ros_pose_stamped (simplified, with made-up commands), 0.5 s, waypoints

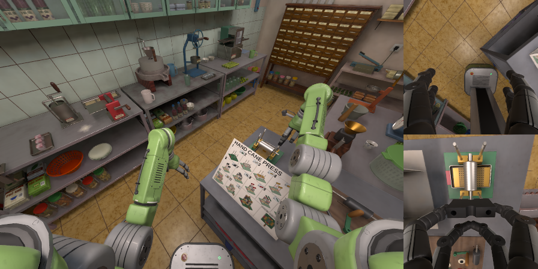R 596 -454 220, 0 0 -100, 69 -72 0, 74, tips 18 -44 146, 18 46 146, -18 4 145, -18 -4 145. L 435 148 134, 0 0 -100, 0 -100 0, 126, tips 18 74 147, 18 -74 147, -18 -74 147, -18 74 147. Base. Camera 115 0 748, 69 1 -72, 1 -100 0
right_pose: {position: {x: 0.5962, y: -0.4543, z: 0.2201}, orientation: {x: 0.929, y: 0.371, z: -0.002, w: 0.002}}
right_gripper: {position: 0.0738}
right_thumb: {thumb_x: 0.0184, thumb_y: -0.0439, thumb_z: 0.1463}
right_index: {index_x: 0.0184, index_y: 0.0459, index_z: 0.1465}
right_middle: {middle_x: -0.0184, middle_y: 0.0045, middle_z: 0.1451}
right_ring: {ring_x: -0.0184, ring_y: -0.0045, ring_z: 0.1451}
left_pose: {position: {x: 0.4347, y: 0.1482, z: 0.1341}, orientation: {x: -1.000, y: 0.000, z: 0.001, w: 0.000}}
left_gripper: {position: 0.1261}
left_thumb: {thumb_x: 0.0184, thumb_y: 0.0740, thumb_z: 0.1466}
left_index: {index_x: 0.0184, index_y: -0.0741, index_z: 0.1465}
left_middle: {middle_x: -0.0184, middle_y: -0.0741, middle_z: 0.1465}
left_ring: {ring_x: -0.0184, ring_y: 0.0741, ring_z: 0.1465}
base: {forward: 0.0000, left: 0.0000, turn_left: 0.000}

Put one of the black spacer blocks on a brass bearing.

right_pose: {position: {x: 0.5962, y: -0.4535, z: 0.2093}, orientation: {x: 0.929, y: 0.371, z: -0.001, w: 0.002}}
right_gripper: {position: 0.0591}
right_thumb: {thumb_x: 0.0184, thumb_y: -0.0063, thumb_z: 0.1365}
right_index: {index_x: 0.0184, index_y: -0.0084, index_z: 0.1281}
right_middle: {middle_x: -0.0184, middle_y: -0.0369, middle_z: 0.1116}
right_ring: {ring_x: -0.0184, ring_y: 0.0365, ring_z: 0.1117}
left_pose: {position: {x: 0.4347, y: 0.1481, z: 0.1342}, orientation: {x: -1.000, y: 0.000, z: 0.001, w: 0.000}}
